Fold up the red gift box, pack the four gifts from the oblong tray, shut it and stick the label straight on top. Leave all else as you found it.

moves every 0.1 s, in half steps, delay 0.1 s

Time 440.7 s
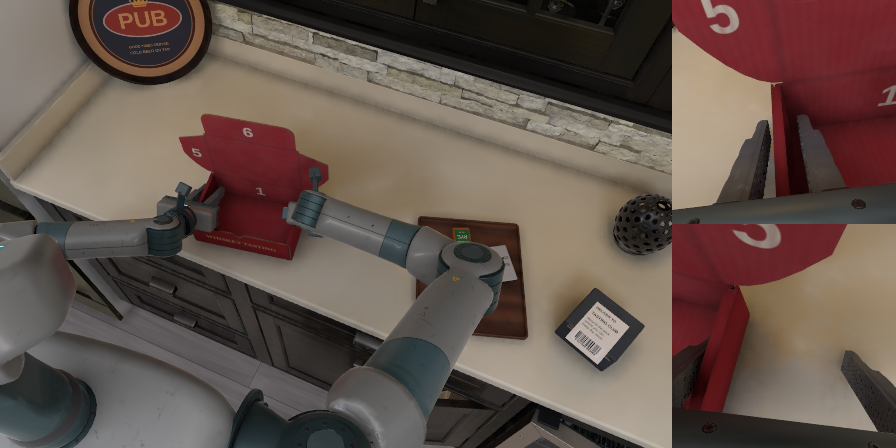C558 R495782429505589546599501487128e556696348 L427777449518555581597501477029e337715371

hold
R497474490 L496470481
R490440483 L493440463
R487398473 L487406445e465468504
R491374464 L483390438498502501503e461456508
R508370449 L471398445489512509500e446432514
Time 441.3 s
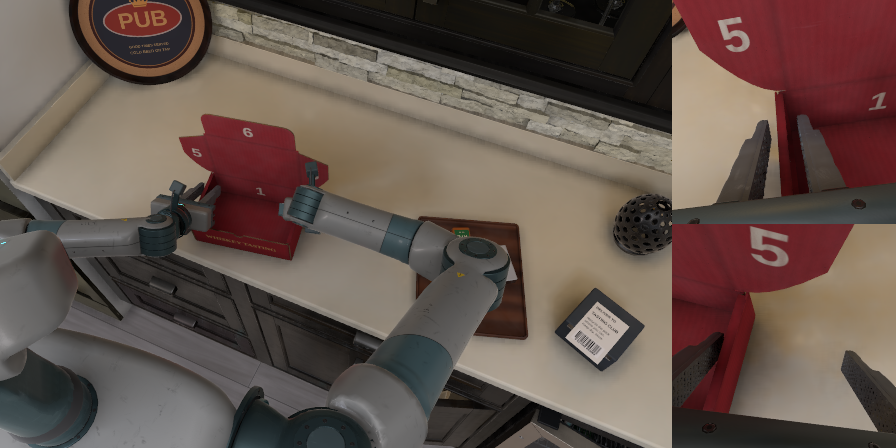C558 R494774427506589546599500487128e558693349 L426768444518555581597501477029e333712371

R534380442497500499500 L460418458479526519500e432406518
R566418430493498499500 L448444472468542529500e425378522
R596454425488498500500 L441460481461552536500
R613480420487498501500e594460419 L434468485455558539500
R621488418485498502500e593460408 L434468485454560540500
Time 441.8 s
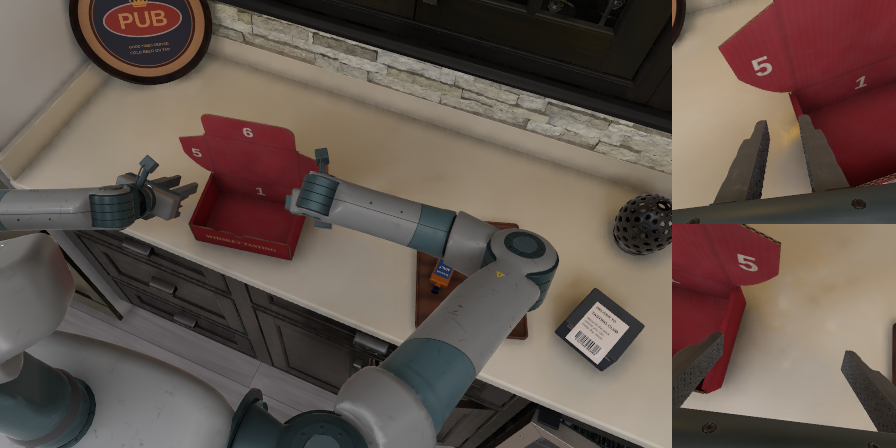C558 R503751414506590543599499488128e572680343 L417751435525571566589510455032e318691375

R623492417485498502500e588462400 L431468484452560541500
R625490416487498501500e583464391 L429468485450560542500
R623490417488498502500e573462390 L432468486451560539500
R625490416487498501500e567462386 L437470485454558537500
R625490416487498501500e559462384 L455476489466542526500
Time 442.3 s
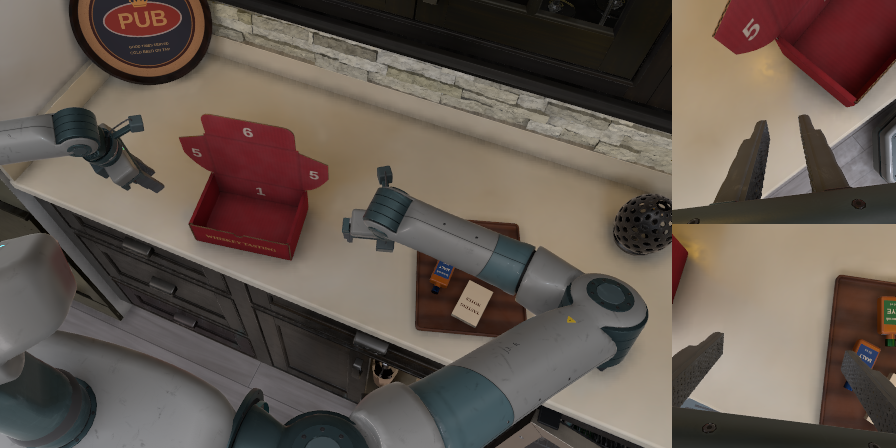C558 R530749395504594534599500490128e592671319 L401745432518595524554510417032e313667379

R622490415487498501500e550464385
R620490416487498501500e540466388
R615490419488498500500e530468395
R602490429489498501500
R582492442491498500500
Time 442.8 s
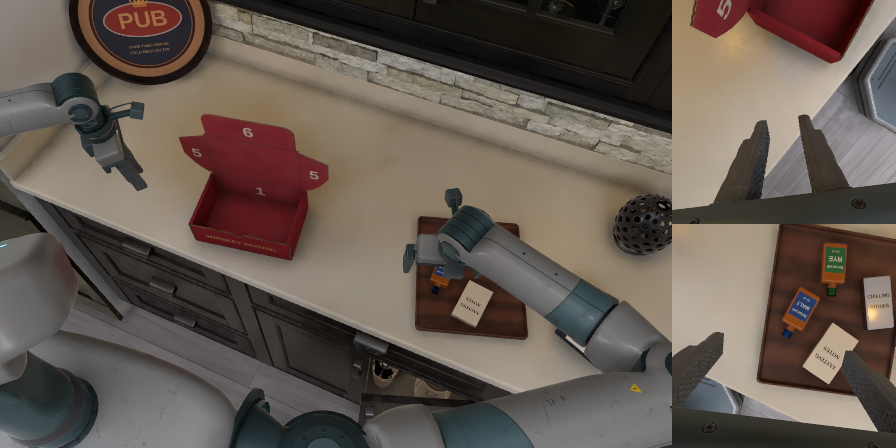C558 R558747377502597525600500492128e604662292 L395742431510599507537502407032e316663382

R551496464
R522498483
hold
R499498498
hold
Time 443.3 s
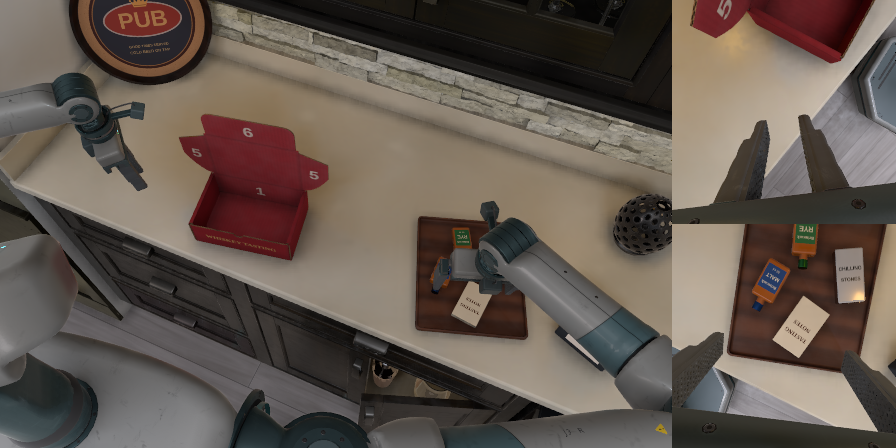C558 R570746369502598521600500493128e606660281 L395742431510599507537503407032e316663383

L498498497
hold
hold
R497500499 L498498497
hold
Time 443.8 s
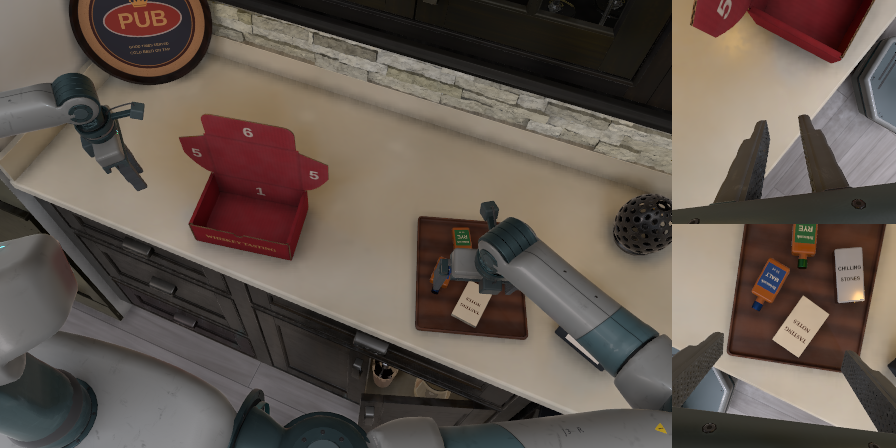C558 R570746369502598521600500493128e606660281 L395742431510599507537503407032e316663383

hold
hold
R494516517498510501460
R488536539498520501460
R481558564497530499460
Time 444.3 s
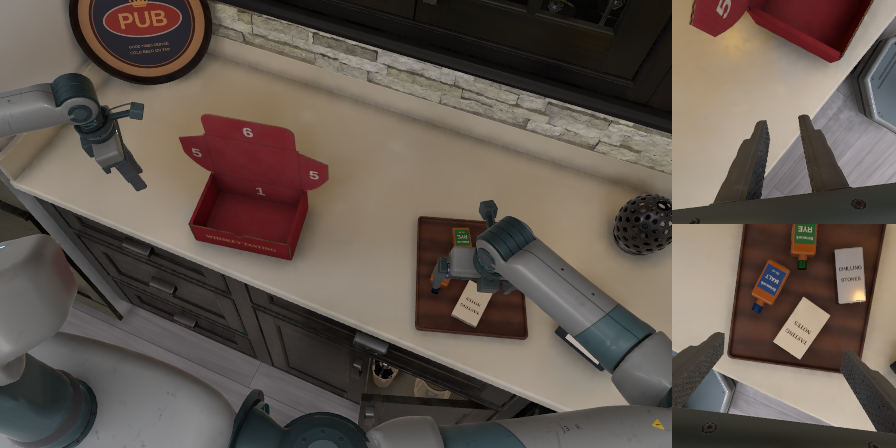C558 R569748371502598520599500489110e606660282 L395742431510599507537503407032e316663382

R477574577497536499464
R476584580497540499500
R478586570498538501500e459550599
R484574553498532501500
R488558536500524500500
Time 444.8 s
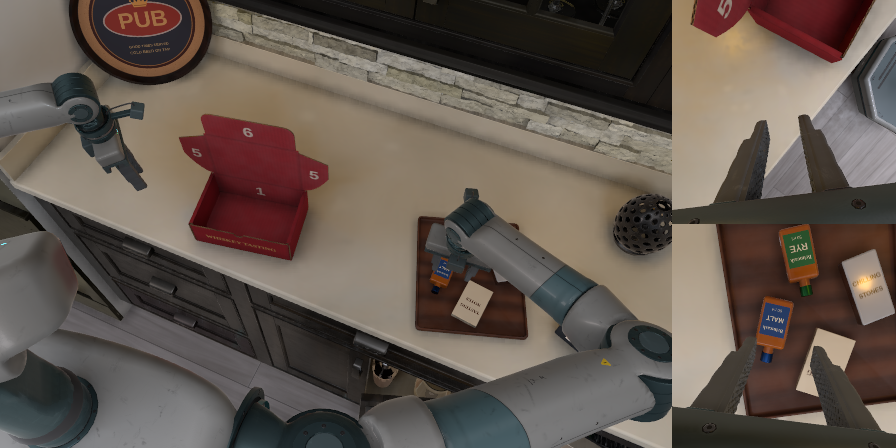C558 R564766388507598516593499462059e599671304 L395743431510599507537502407032e316663382

R495534519
R497514506502506499500
hold
R499498498
hold
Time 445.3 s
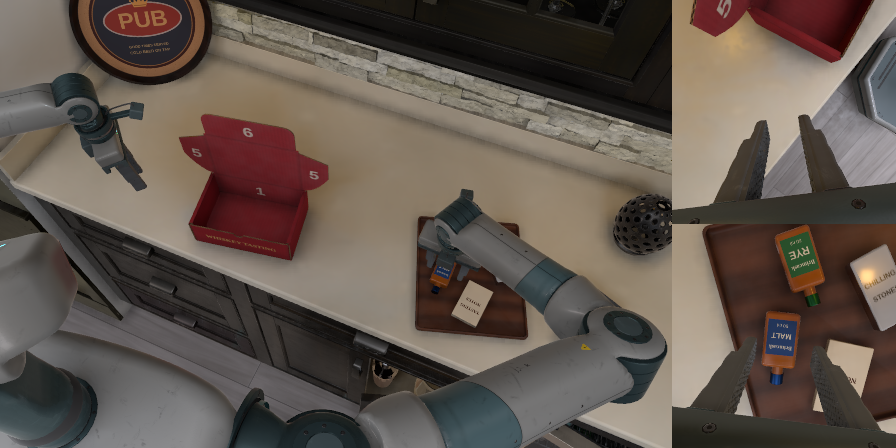C558 R564772392509598515589499454059e595675311 L395742431510599507537503407032e316663382

R499502498
R499514498500506500500
R499526498500510500500
R499536498500510500500
R499538498500506500494
R502532499
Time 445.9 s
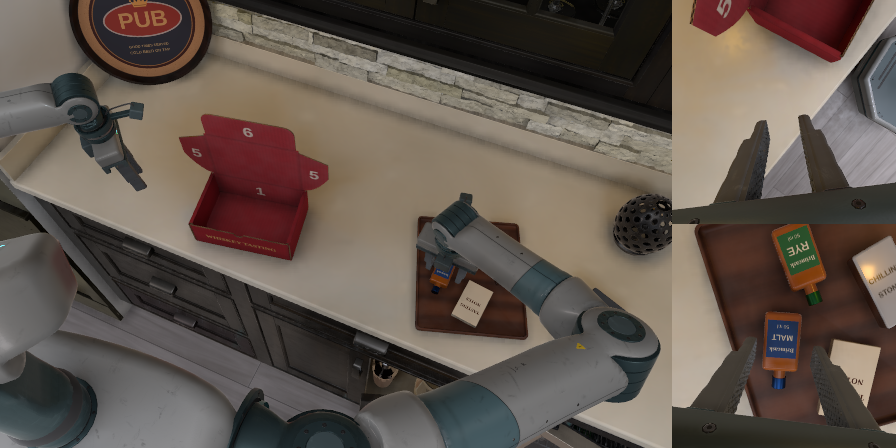C558 R563776392509598515587499450059e594678312 L395742431510599507537503407032e316663382

R499524498
R499514498500498500494
R499506498
R501502497500500500494
hold
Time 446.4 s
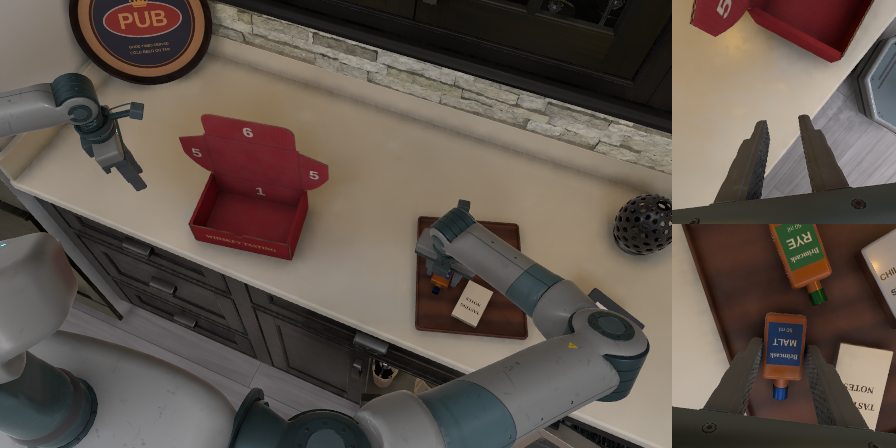C558 R563782392509599514587499450047e593681313 L395742431510599507537503407032e316663382

R501500497500500500494
hold
hold
R498474497
R495446498
R473412506503496501500e508460509
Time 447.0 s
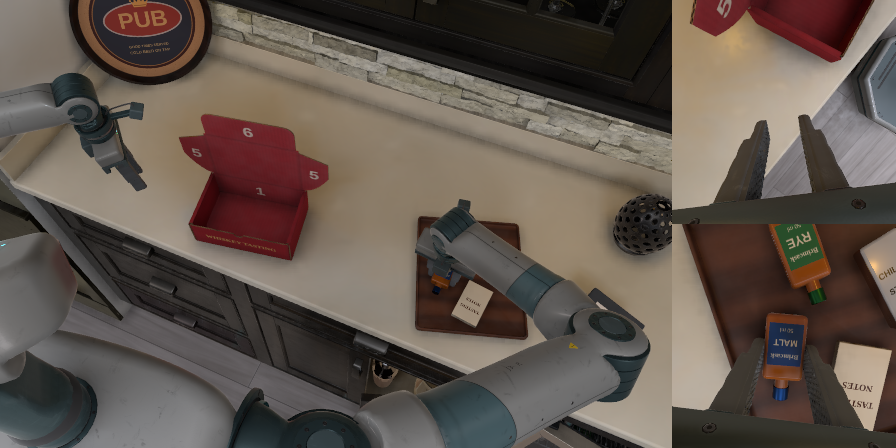C558 R563780392509599514587499450042e593680312 L395742431510599507537502407032e316663382

R446396514500492500500
R412398522500488500500
R383412532500486500500
R359442539500486500500e452494589
R348468540500484500500e433504605
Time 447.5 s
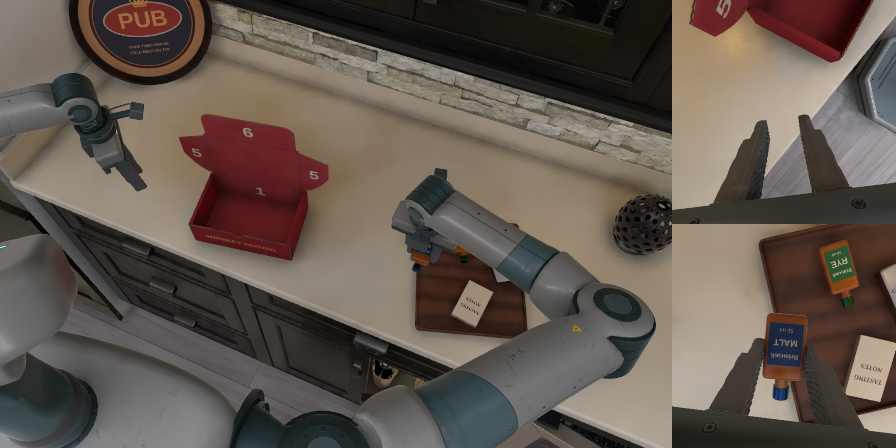C558 R546759397508598516590499457042e592672318 L395742431510599507537503407032e316663382

R343484543500484500500e420512610
R342490541500484500500e410514608
R342490541501484502500e404516603
R344490540501484502500e397514598
R342490541501484502500e387512594
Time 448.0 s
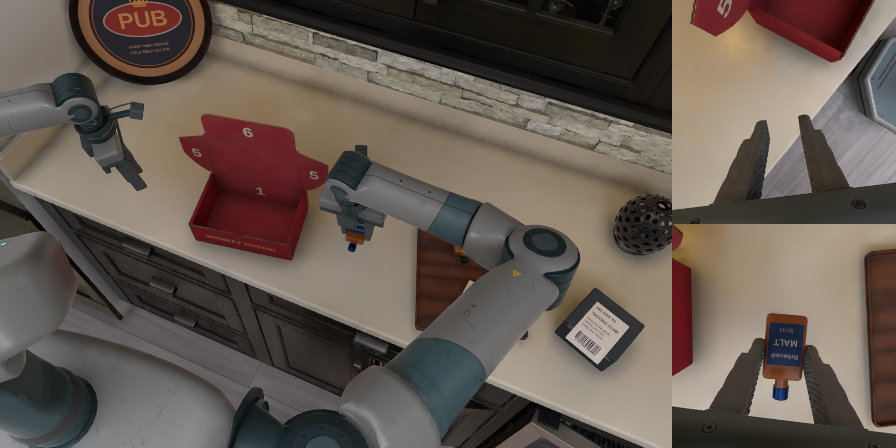C558 R511756407506598516595499468042e575674342 L395742431510599507537503407032e316663382

R343490543501486502500e380510589
R346492548501488502500e370512583
R348496552e363512575
R351500557e355510568
R350502560e345508560
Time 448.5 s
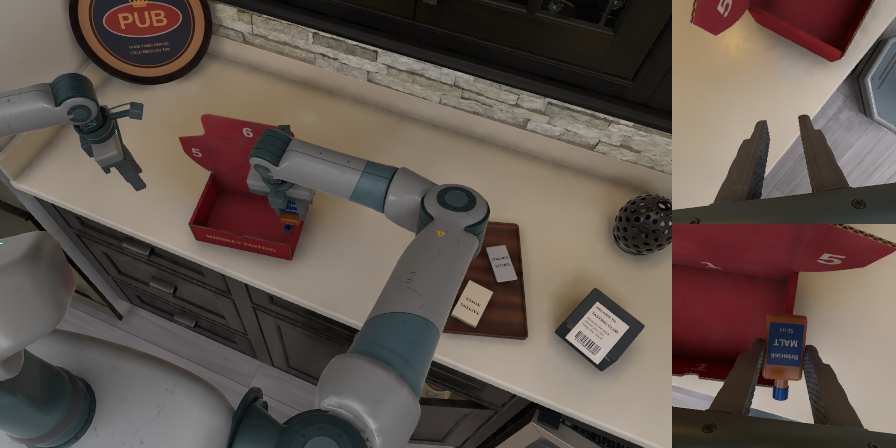C558 R475755418504599516597499477042e547677362 L395743431510599507537503407032e316663382

R352502563e340506549
R355506561e335506538
R375530552
R402562542
R443598525
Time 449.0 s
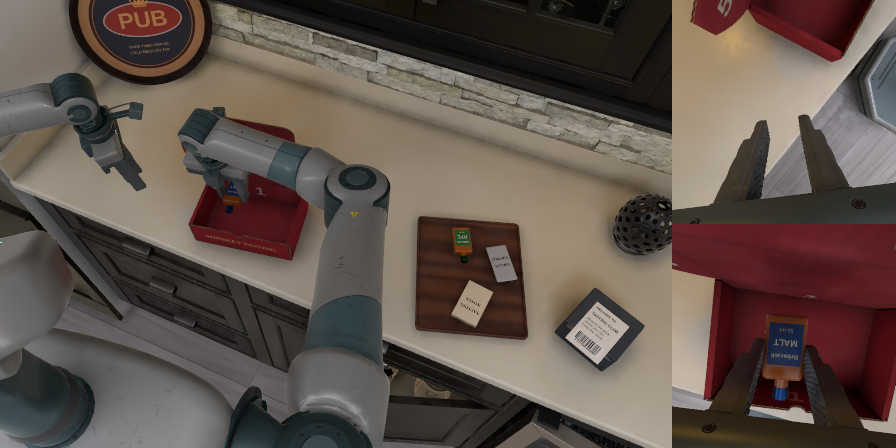C558 R443759432505599516597499477042e511678372 L395743431510599507537502407032e316663382

R478618510
R502610499
R507586496
R507548496
hold
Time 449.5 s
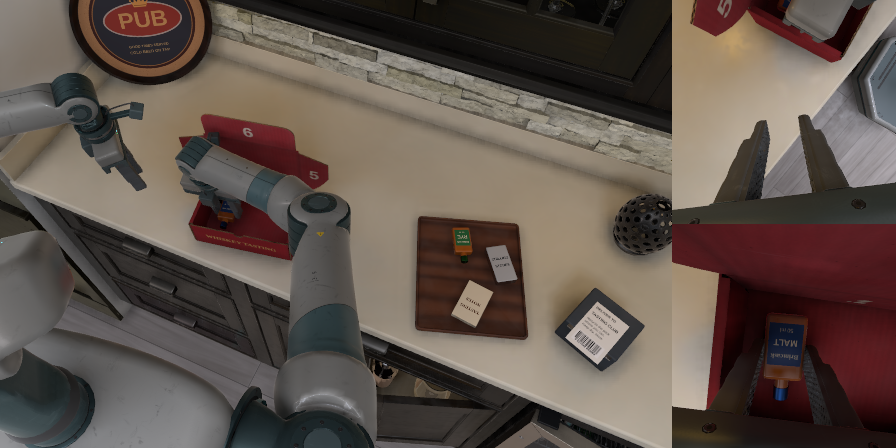C558 R437782435504599517597500477042e496691368 L395742431510599507537503407032e316663383

hold
hold
R503502498500500500500
hold
hold
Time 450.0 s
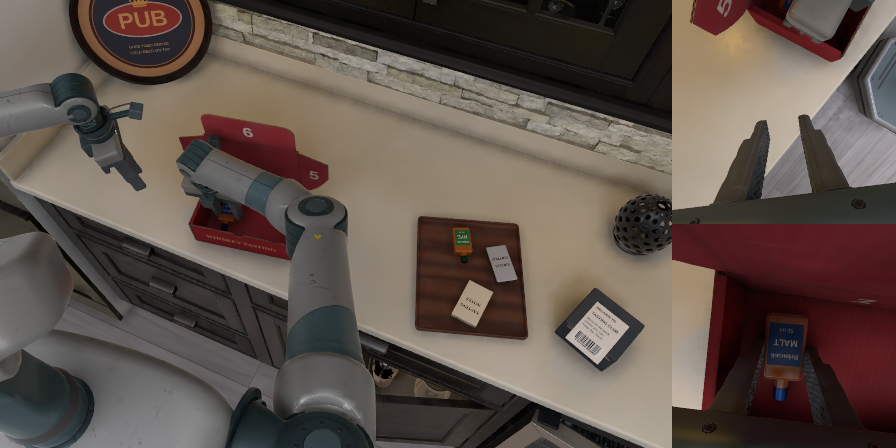C558 R437783435504599517597499477042e495692368 L395742431510599507537502407032e316663382

R503500498500500500510 L501498497
R503494498e495492503
R503466498e505478509
R502430496e518464515
R503392494e530448520
R511374487e542434522
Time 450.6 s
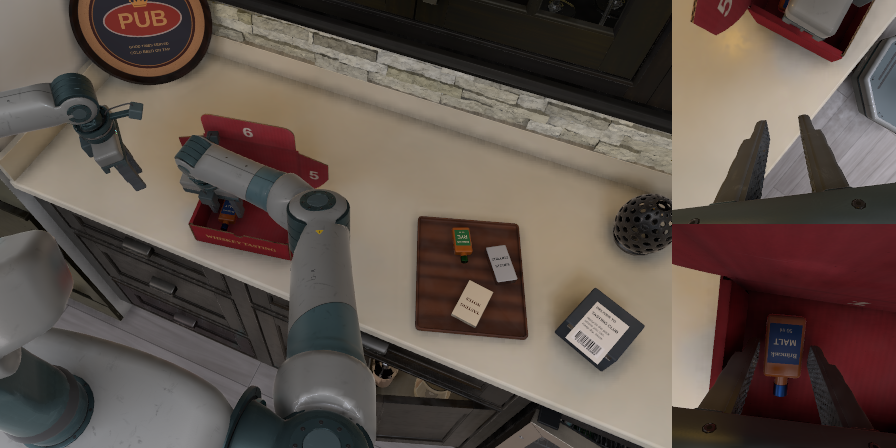C558 R437778435505599517597499477052e497689369 L395743431510599507537502407032e316663382

R545386470
R586416454
R625454441
R644478437e651492470
R650490436e649492459
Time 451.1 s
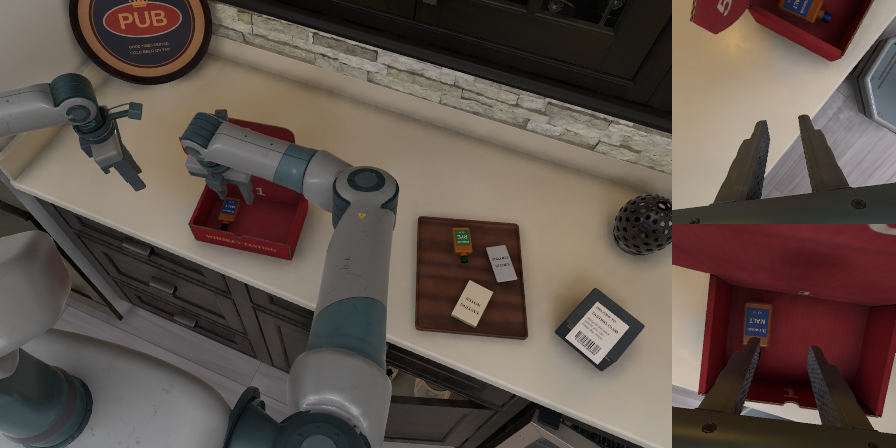C558 R450756428504598517597500477052e519678371 L394743431510599507537502407032e316663382

R651494438e644488451
R653498446e638492440
R656502455497498499507e628492434
R660506469497494499500e619490430
R659508481499492498500e608488427
